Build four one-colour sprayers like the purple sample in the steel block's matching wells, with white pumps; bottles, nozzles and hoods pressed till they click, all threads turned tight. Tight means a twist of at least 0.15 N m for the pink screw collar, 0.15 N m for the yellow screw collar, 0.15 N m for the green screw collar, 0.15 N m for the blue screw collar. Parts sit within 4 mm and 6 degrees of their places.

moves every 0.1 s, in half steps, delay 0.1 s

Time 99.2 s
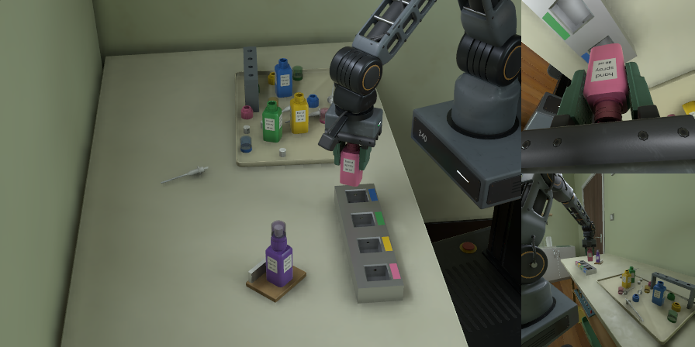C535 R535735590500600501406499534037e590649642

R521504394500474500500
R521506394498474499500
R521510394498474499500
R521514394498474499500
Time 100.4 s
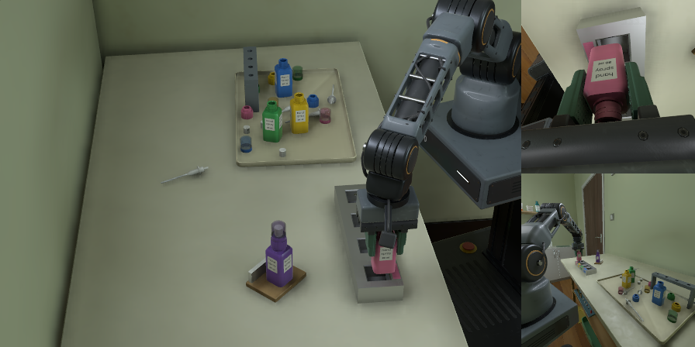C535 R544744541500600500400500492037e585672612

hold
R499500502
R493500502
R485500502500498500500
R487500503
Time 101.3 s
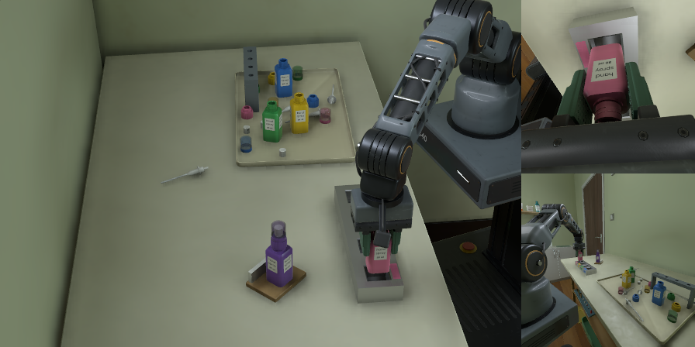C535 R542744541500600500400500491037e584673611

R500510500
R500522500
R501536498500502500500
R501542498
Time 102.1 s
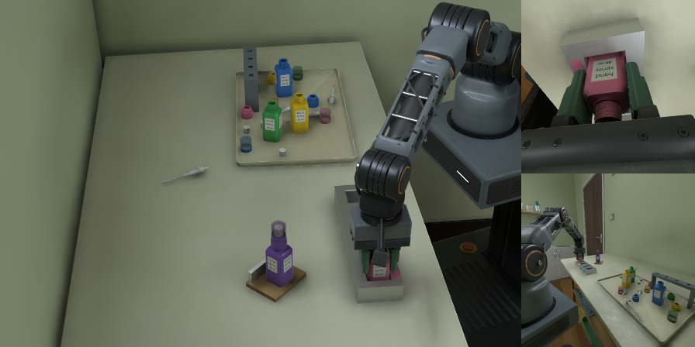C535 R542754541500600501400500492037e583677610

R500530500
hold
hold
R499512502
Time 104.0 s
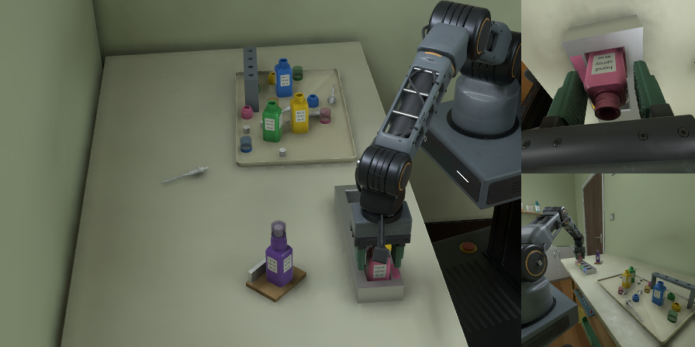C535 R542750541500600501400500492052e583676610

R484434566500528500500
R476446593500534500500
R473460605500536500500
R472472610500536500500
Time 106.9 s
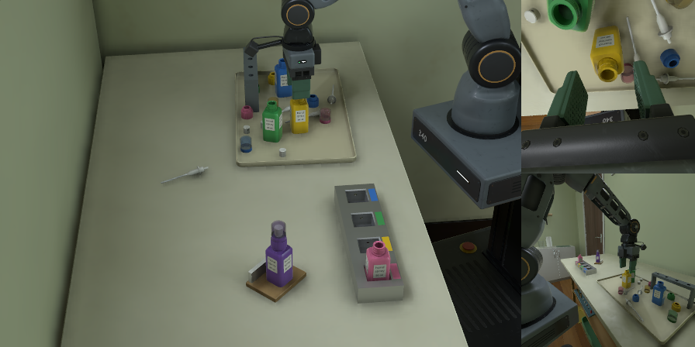C535 R513741671500600500484500599052e584647668

R500516500
R500536500500502500500
R500554500
R500558500
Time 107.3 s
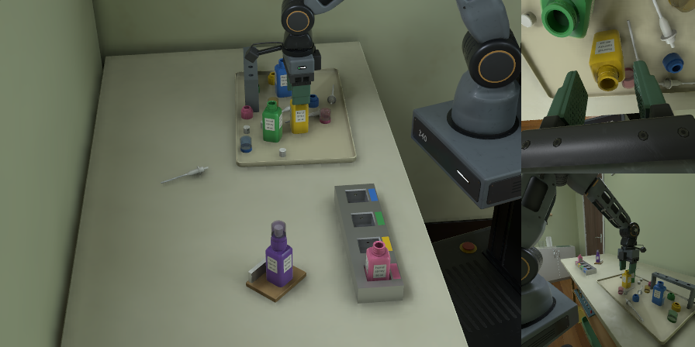C535 R512746671500600500485500599052e583647668

R500550500
R500536500
R500518500
hold
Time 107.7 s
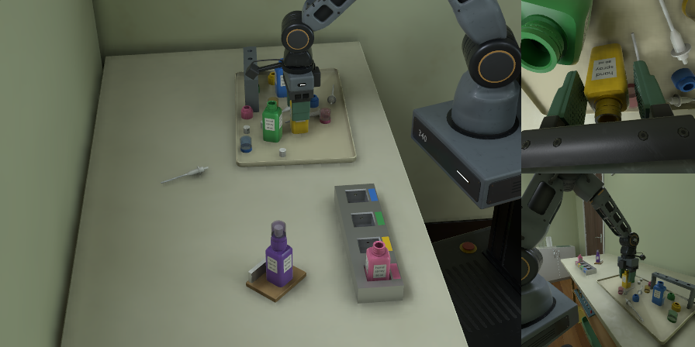C535 R513755671500600500485500599052e577650668

R500500500
R500500500500500500460
R500500500500500500460
R500500500500500500460
R500500500500500500460
R500500500500500500460
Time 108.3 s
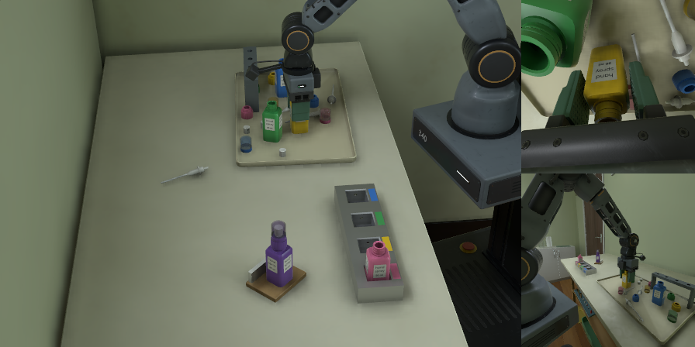C535 R513755671500600500485500599040e577650668

hold
hold
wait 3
R501476496
R504452487
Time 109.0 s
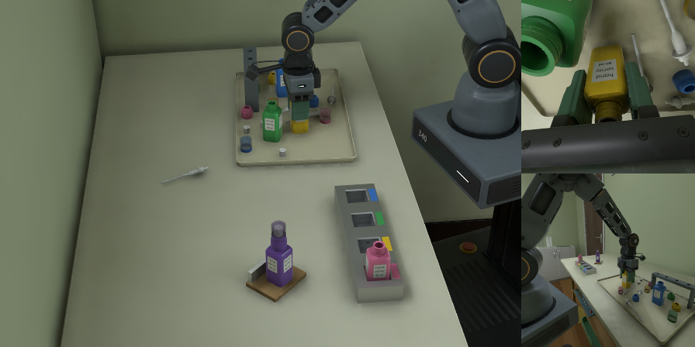C535 R513755671500600500485500599037e577650668

R511440460
R519444431
R525452409500502500500
R527464402
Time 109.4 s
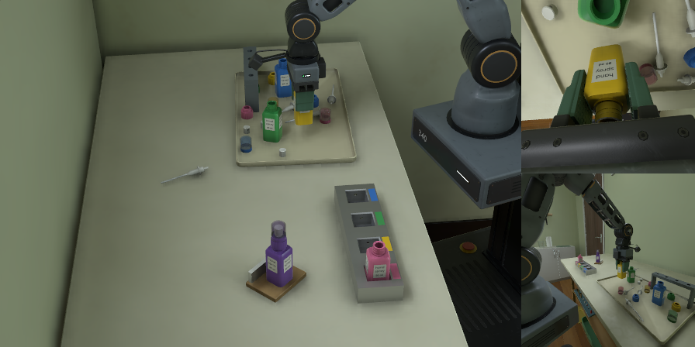C535 R515743661500600500486500599037e584647665

R526472399501502498500
R526478397
R527482395498502499500
R529486394
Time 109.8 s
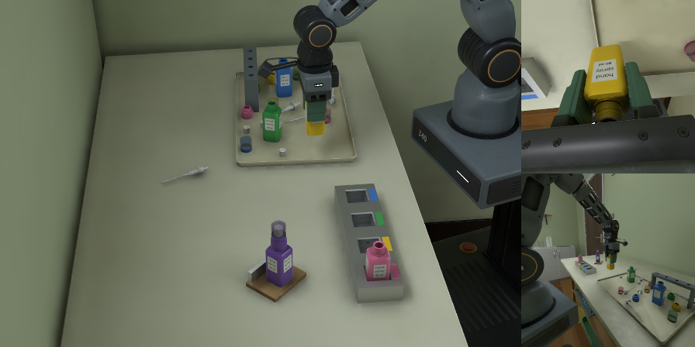C535 R520737639500600501487499599037e590645660

R529488394498502499500
R527490393
R527494393500502500500
R527496393
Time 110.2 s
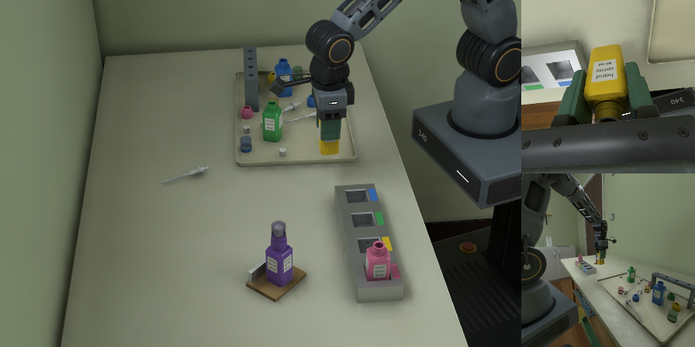C535 R526735617500600501488499599037e591645654

R527498393
R529500394498502499500
R527502393
R527504393
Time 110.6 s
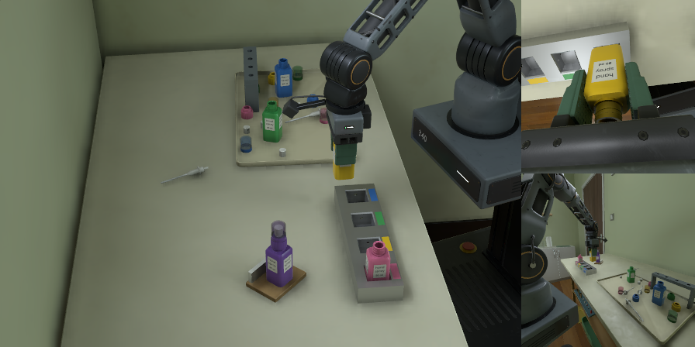C535 R532734595500600501490499599037e590648645

R527510393498502499500
R529514394
R528520398
R524528405500502500500
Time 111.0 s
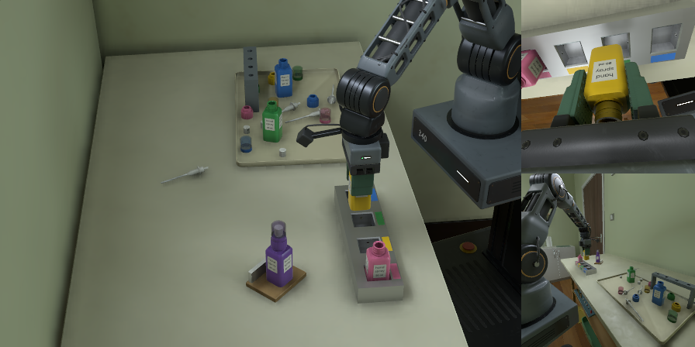C535 R537736573500600500491500600037e587653634

R517538432
R509542461
R504528485
hold
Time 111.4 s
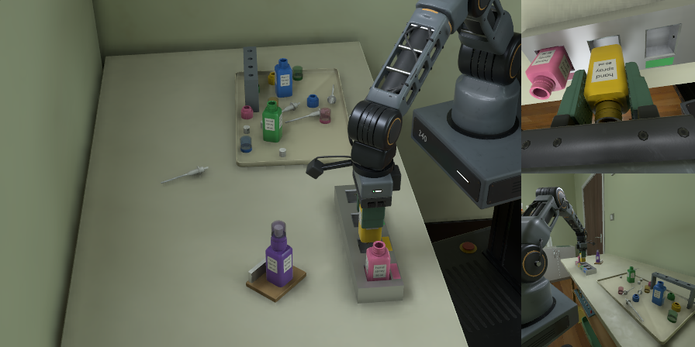C535 R540744560500600501491499600037e585661624

hold
hold
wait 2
R500512500499500502500
R500524500
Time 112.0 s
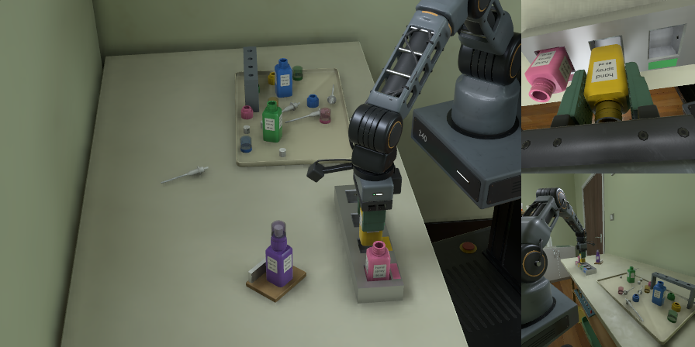C535 R540744560500600501491500600037e585661623

R500536500
R500542500498500499500
R500540500
R500530500
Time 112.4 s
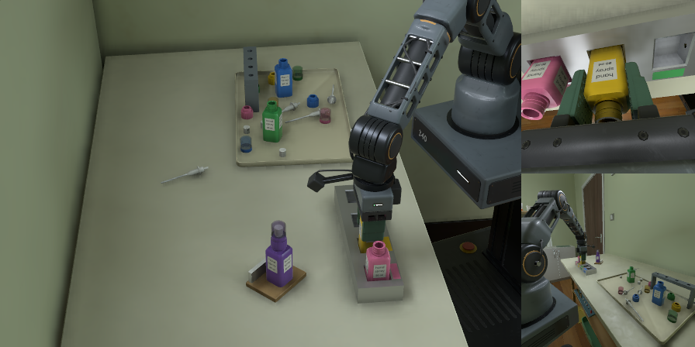C535 R540751560500600500491500600037e584663621

R500526500
R500526500
R500528500
hold
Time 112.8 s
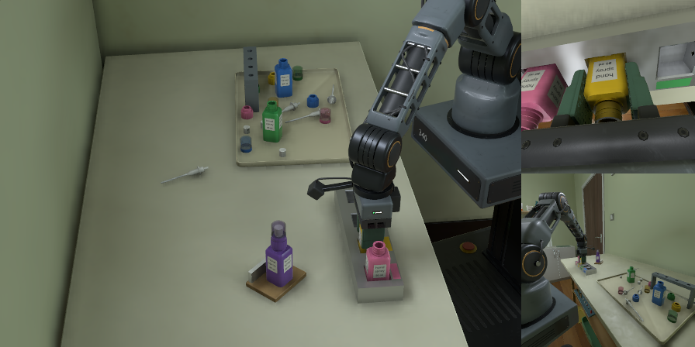C535 R540754560500600499491501600037e583664620

hold
R500512500
R500500500
R500496500
hold
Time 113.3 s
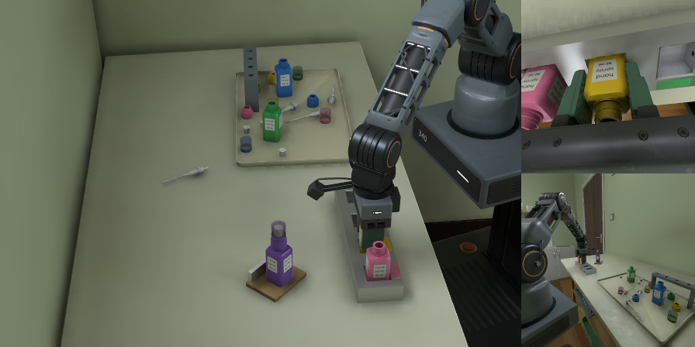C535 R540754560500600499491501600037e584664621

hold
R500496500500500500515
hold
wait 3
R500500500
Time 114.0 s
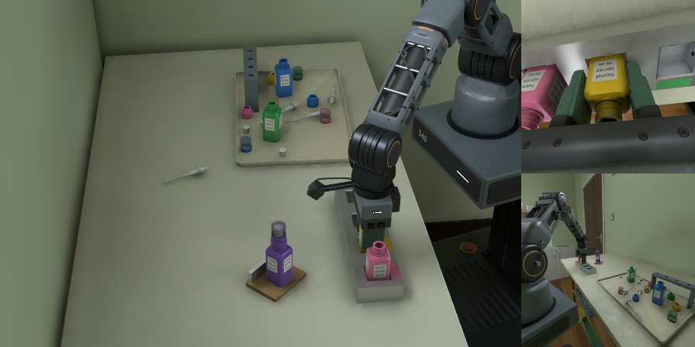C535 R540754560500600499491501600044e584664621

hold
hold
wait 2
R500474500
R499444504500502500500
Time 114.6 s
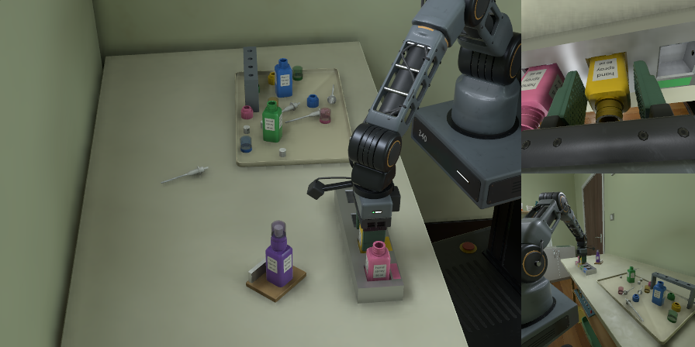C535 R540754560500600499491501600052e584664621

R492418521500506500500
R482412543500508500500
R469422566500508500500
R462438585502510501500
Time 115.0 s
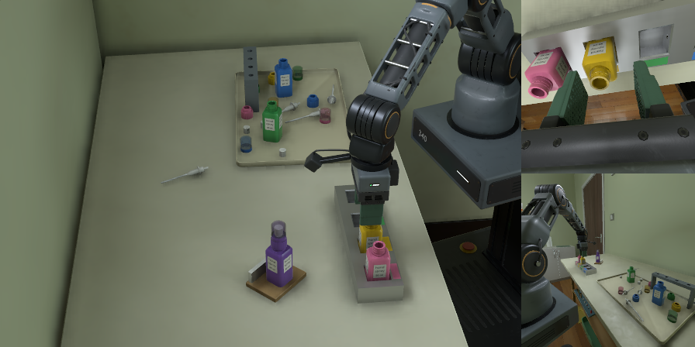C535 R539739564500600499495501600052e586658627

R457452596502510501500
R456462600500510500500
R455472604501510498500
R454478606502510499500
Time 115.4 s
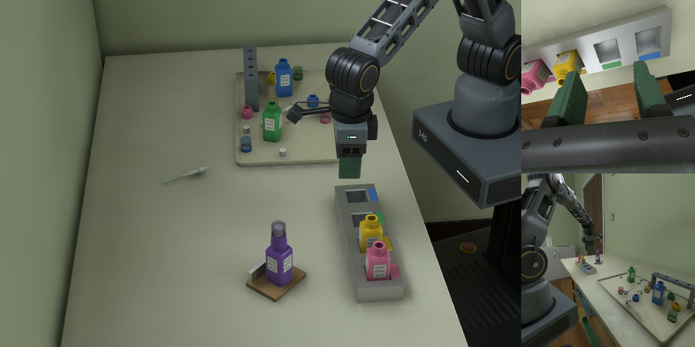C535 R531728583499600499502501600052e588651640

R452482605502510501500
R452486605500508500500
R452492605500508500500
R452494607502510501500
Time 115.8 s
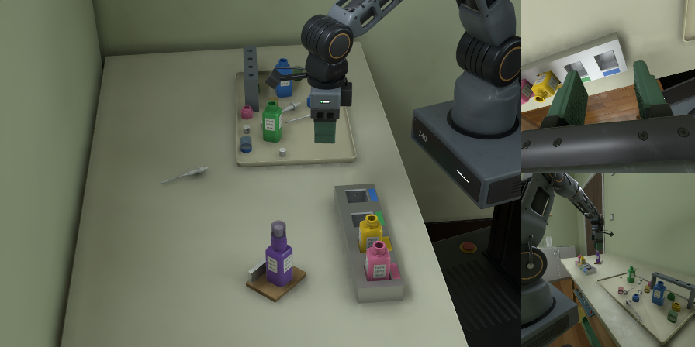C535 R521724606500600499509501600052e589647649

R454500608502510501500
R454504608502510501500
R452508605502510501500
R452512605502510501500
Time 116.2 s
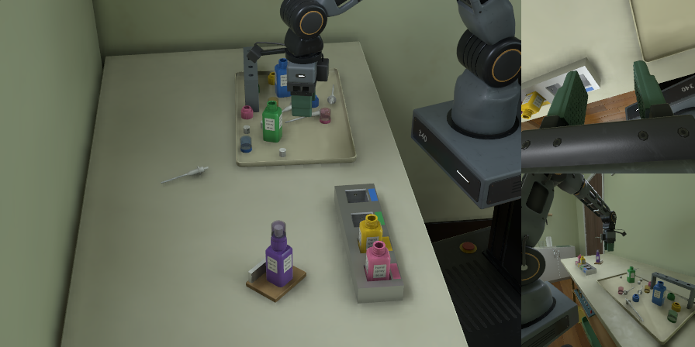C535 R512723628500600500516500599052e587646656

R452520605500510500500
R453530603500508500500
R457544596502508501500
R462556583502510501500
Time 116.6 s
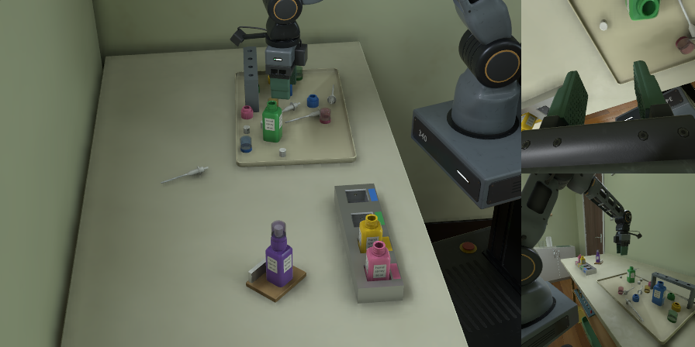C535 R503727650500600499523501597052e581648662

R474560555
R486558527500504500500
R496536507
hold
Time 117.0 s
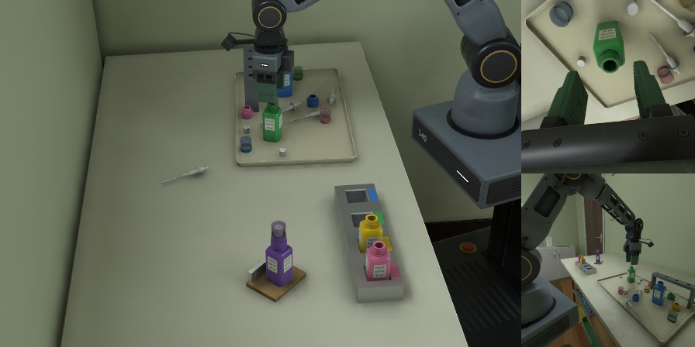C535 R498739663500600500527500596052e573652665

R500502500
hold
R500504500
R500516500502502501500
